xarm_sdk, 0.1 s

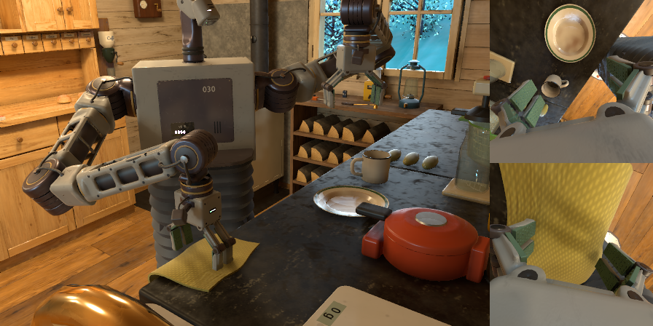R 533 -6 903, -1 0 -100, -73 -68 1, 111. L 288 398 1153, 0 0 -100, 0 -100 0, 112. Camera 1309 8 1383, -94 10 -34, 12 99 -3
right.set_servo_cartesian([533.3, -6.3, 902.9, 179.5, 0.2, -46.8])
right.set_gripper_position(841)
left.set_servo_cartesian([287.5, 397.5, 1153.2, 180.0, 0.1, 0.0])
left.set_gripper_position(850)

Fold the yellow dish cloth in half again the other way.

right.set_servo_cartesian([546.0, 12.8, 900.4, 178.7, 0.2, -47.3])
right.set_gripper_position(836)
left.set_servo_cartesian([288.0, 398.0, 1152.9, 180.0, 0.0, 0.0])
